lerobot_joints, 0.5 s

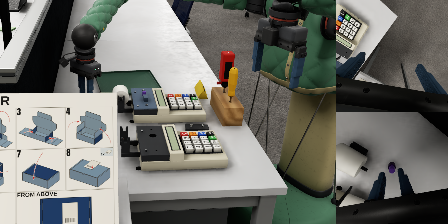R joints 96 40 -107 87 -85 77 26, 885 -240 66, 0 0 -100, 34 -94 0, 27. L joints 109 67 -91 103 -79 105 -143, 715 466 354, 0 0 -100, 0 100 0, 110. Torso joints 523. Base. Camera 1478 1145 711, -51 -74 -43, -84 55 5
{"right_j1.pos": 96.3, "right_j2.pos": 40.0, "right_j3.pos": -107.2, "right_j4.pos": 86.8, "right_j5.pos": -84.9, "right_j6.pos": 76.7, "right_j7.pos": 25.9, "right_grip.pos": 24, "left_j1.pos": 109.5, "left_j2.pos": 67.3, "left_j3.pos": -90.8, "left_j4.pos": 103.2, "left_j5.pos": -78.9, "left_j6.pos": 104.6, "left_j7.pos": -142.7, "left_grip.pos": 100, "t1.pos": 523.4, "forward.pos": 0.0, "left.pos": 0.0, "turn_left.pos": 0.0}

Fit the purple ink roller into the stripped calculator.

{"right_j1.pos": 95.3, "right_j2.pos": 39.6, "right_j3.pos": -108.6, "right_j4.pos": 86.5, "right_j5.pos": -85.5, "right_j6.pos": 74.7, "right_j7.pos": 26.1, "right_grip.pos": 24, "left_j1.pos": 109.5, "left_j2.pos": 67.2, "left_j3.pos": -90.8, "left_j4.pos": 103.1, "left_j5.pos": -78.8, "left_j6.pos": 104.7, "left_j7.pos": -142.7, "left_grip.pos": 100, "t1.pos": 522.5, "forward.pos": 0.0, "left.pos": 0.0, "turn_left.pos": 0.0}
